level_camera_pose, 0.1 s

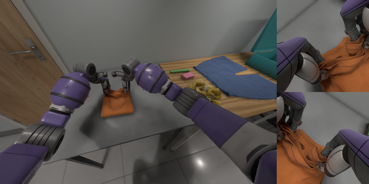R -87 444 424, -5 96 -26, -27 24 93, 1, tips 16 40 123, 20 55 124, 5 58 124, -12 53 122. L -198 442 409, 12 96 -24, -1 -24 -97, 1, tips 16 -40 123, 21 -57 125, 4 -56 125, -13 -52 122. Base. Head -11 47. Camera 1284, 0 73 68, 100 0 0
R478611356495596474473524593001t500500500i500500500m500500500r500500500 L450611352512596476499476403001t500500500i500500500m500500500r500500500 B500500500 E500500

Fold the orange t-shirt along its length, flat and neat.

R478612356495596474473524593000t500505498i500497499m500499499 L450612352512596477499476403001t501492497i500504499m500503499 E501500
